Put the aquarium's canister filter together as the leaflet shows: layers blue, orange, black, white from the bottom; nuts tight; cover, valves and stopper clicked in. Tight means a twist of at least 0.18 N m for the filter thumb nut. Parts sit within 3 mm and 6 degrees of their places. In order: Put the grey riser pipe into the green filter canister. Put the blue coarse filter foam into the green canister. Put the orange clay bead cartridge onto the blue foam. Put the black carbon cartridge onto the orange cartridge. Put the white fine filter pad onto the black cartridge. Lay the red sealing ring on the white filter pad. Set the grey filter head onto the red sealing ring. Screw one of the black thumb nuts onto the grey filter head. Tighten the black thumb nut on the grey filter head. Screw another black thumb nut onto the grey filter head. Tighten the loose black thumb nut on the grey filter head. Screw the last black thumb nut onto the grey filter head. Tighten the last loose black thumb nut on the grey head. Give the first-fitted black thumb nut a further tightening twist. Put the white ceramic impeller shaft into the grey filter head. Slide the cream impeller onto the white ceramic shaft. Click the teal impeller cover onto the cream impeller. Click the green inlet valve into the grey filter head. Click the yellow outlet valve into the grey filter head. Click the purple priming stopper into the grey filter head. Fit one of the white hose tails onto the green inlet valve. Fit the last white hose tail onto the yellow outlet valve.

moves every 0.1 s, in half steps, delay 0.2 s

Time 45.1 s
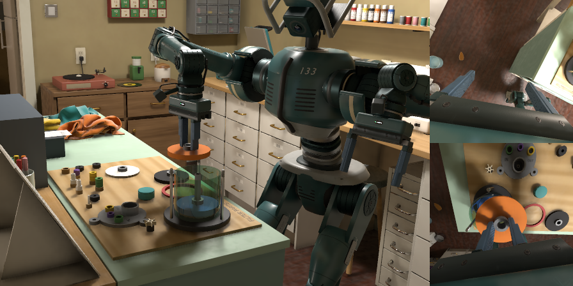C516 R486593574500600501430499571030e462535647 L582592513476594476431500572110e662565546

R510522488
R504514497
R500504500
hold
hold
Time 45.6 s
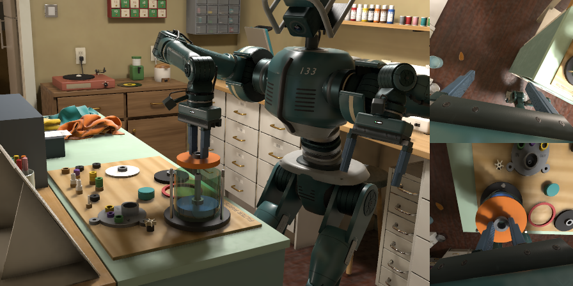C516 R490597569500600500430500571030e466537640 L582592513476594476431500572110e662565546

R498518502
R499534504e496508501
R498534502
R500524500
R500522502
R500520500
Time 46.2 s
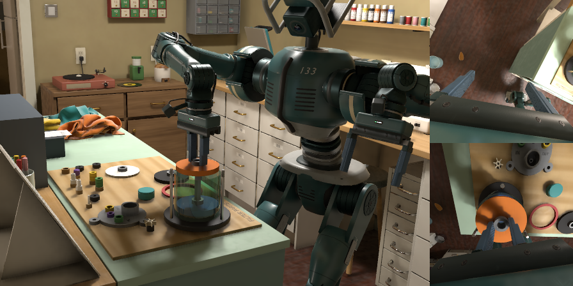C516 R490602570500600500430500571030e465539640 L582592513476594476431500572110e662565546

R500512500
hold
hold
hold
R500516500
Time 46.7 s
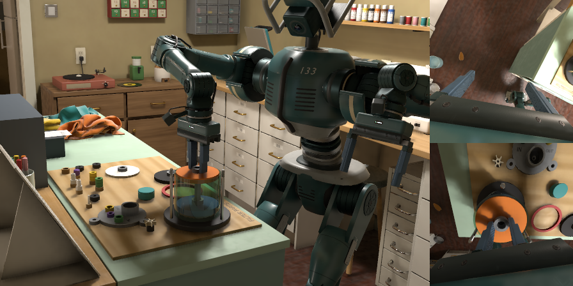C516 R490606570500600500430499571030e465541639 L582592513476594476431500572110e662565546

R500534500
R502546500
R502548500
R502542500
R500534500
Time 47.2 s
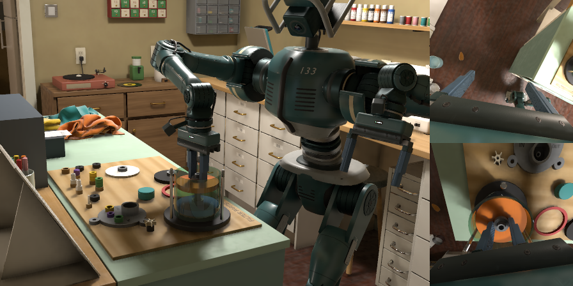C516 R490614570500600500430499571030e464544638 L582592513476594476431500572110e662565546

R500526500
R500520502
hold
R500504500
hold
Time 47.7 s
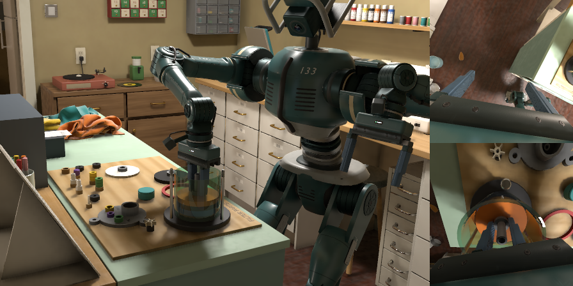C516 R490622570499600500430499571030e464549637 L582592513476594476431500572110e662565546

hold
R500504500500500500511
hold
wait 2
R498488500
R498470500
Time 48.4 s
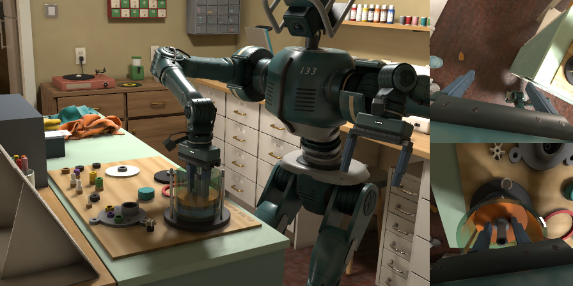C516 R490622570499600500430499571041e464549637 L582592513476594476431500572110e662565546

R498452502
R499444506e500466512
R496434515e497460521
R491428530e490460536
R484434549e482462552
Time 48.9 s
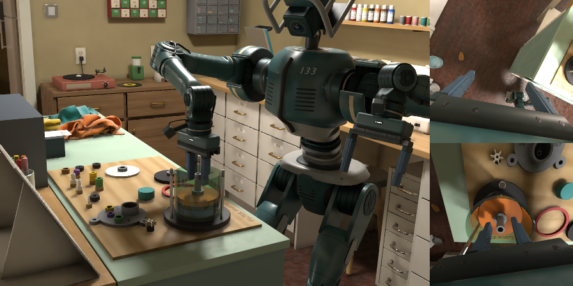C516 R489611571499600500430499571041e464542640 L582592513476594476431500572110e662565546

R477452569
R474476586500500500503
R472498596
R470516598502498500503
R470528596
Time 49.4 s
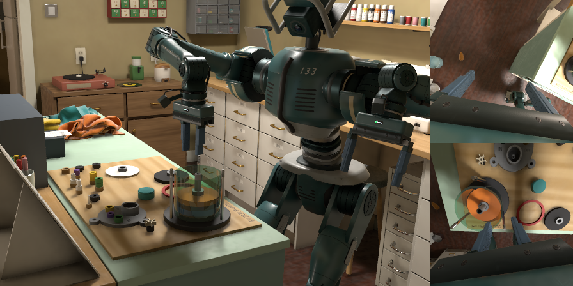C516 R484598589499600499430500571044e456536661 L582592513476594476431500572110e662565546

R470536596e481520594
R470540596e487522602
R472542596502500498503e493530603
R473544594e500534599
R473546592
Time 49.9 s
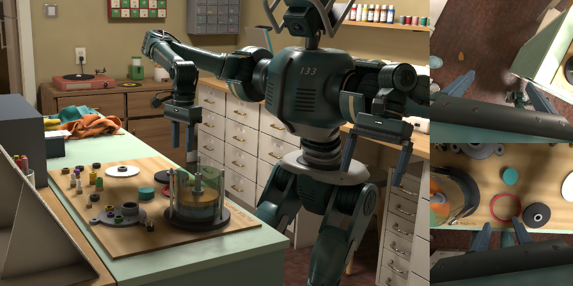C516 R477606613499600500429500571046e452540683 L582592513476594476431500572110e662565546

R474546589
R475546581
R479544570500498502500
R486538551500498502503
R492532528
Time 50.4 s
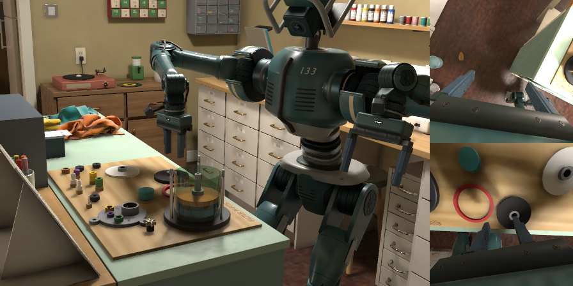C516 R469619638501600500429500570049e455551710 L582592513476594476431500572110e662565546

R494522513
R497510505
hold
hold
hold
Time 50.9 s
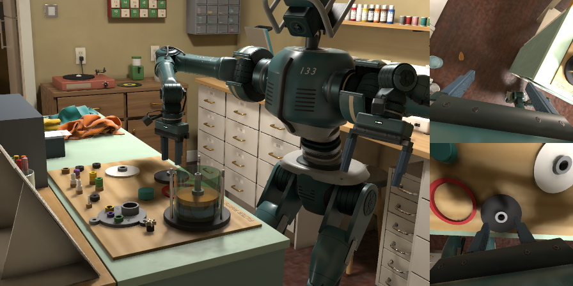C516 R467626645500600500428500570052e458556718 L582592513476594476431500572110e663565546

hold
R502518500500500500496
R502538500500500498495
R502540500
R502534500500500500500
R500524500
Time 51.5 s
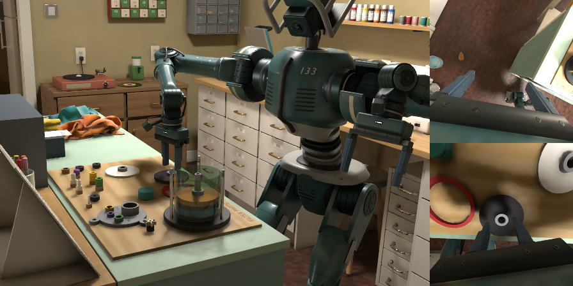C516 R467632645501600500429500570047e457557717 L582592513476594476431500572110e662565546

R500516500
R500508500
hold
hold
R500500500500500500477
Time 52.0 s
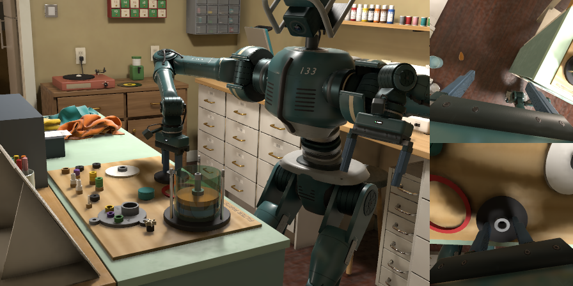C516 R467637645500600500429500570047e457558716 L582592513476594476431500572110e662565546

hold
hold
hold
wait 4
R500480500e503488504
R500456500
